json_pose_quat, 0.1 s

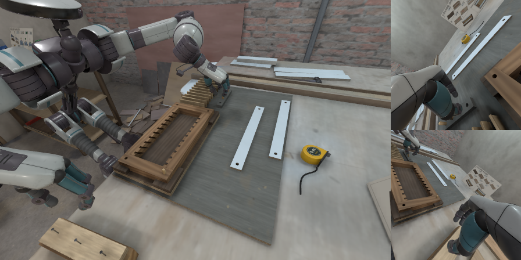R 655 -438 183, 0 0 -100, 86 51 0, 53, tips 21 21 153, 30 94 155, 6 95 155. L 746 247 92, 5 34 -94, -100 -2 -6, 9, tips 22 -38 153, 23 -78 155, 9 -55 93. Base. Camera 1013 -480 525, -38 66 -65, 89 44 -8
{"right": {"position": [0.655, -0.438, 0.183], "rotation": [0.002, 0.493, 0.870, 0.001], "gripper": 0.053, "thumb": [0.021, 0.021, 0.153], "index": [0.030, 0.094, 0.155], "middle": [0.006, 0.095, 0.155]}, "left": {"position": [0.746, 0.247, 0.092], "rotation": [0.141, -0.705, 0.687, 0.105], "gripper": 0.009, "thumb": [0.022, -0.038, 0.153], "index": [0.023, -0.078, 0.155], "middle": [0.009, -0.055, 0.093]}, "base": [0.000, 0.000, 0.000]}

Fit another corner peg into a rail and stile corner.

{"right": {"position": [0.656, -0.438, 0.184], "rotation": [0.002, 0.493, 0.870, 0.000]}, "left": {"position": [0.747, 0.287, 0.091], "rotation": [0.142, -0.706, 0.686, 0.105], "gripper": 0.008, "thumb": [0.021, -0.037, 0.153], "index": [0.023, -0.079, 0.155], "middle": [0.009, -0.054, 0.092]}}
